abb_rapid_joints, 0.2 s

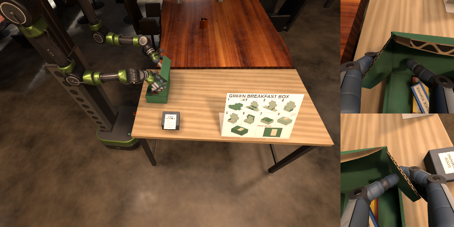R joints -8 -3 94 44 -51 66, 604 -106 987, 71 -3 -70, -3 -100 1, 0, tips 0 -5 139, 12 8 142, -12 15 144. L joints -7 -3 94 45 -51 65, 603 111 986, 71 2 -70, 3 -100 0, 39, tips 0 24 146, 12 -25 147, -12 -40 147. Torso joints 808. Base. Camera 808 -881 1817, -13 55 -82, 99 12 -7
T_ROB_R: MoveAbsJ [-7.9,-2.5,94.1,43.9,-51.1,66.2], vmax, fine, tool0;
T_ROB_R: g_MoveTo 0.0;
T_ROB_R: Set_thumb [0.0,-5.1,138.9];
T_ROB_R: Set_index [11.5,8.0,142.5];
T_ROB_R: Set_middle [-11.5,15.1,144.3];
T_ROB_L: MoveAbsJ [-7.2,-2.8,94.2,44.7,-51.4,65.5], vmax, fine, tool0;
T_ROB_L: g_MoveTo 38.9;
T_ROB_L: Set_thumb [0.0,23.7,145.7];
T_ROB_L: Set_index [11.5,-24.8,147.2];
T_ROB_L: Set_middle [-11.5,-39.9,146.5];
Set_torso [808.0];
Set_base [0.0,0.0,0.0];

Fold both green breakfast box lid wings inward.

T_ROB_R: MoveAbsJ [-9.3,-4.3,95.8,42.3,-49.3,68.7], vmax, fine, tool0;
T_ROB_R: Set_thumb [0.0,4.4,135.4];
T_ROB_R: Set_index [11.5,-1.5,139.0];
T_ROB_R: Set_middle [-11.5,0.2,139.3];
T_ROB_L: MoveAbsJ [-8.6,-4.6,96.0,43.0,-49.7,68.1], vmax, fine, tool0;
T_ROB_L: g_MoveTo 33.3;
T_ROB_L: Set_thumb [0.0,18.7,145.7];
T_ROB_L: Set_index [11.5,-23.7,146.7];
T_ROB_L: Set_middle [-11.5,-38.5,146.6];
Set_base [0.2,-0.2,0.0];
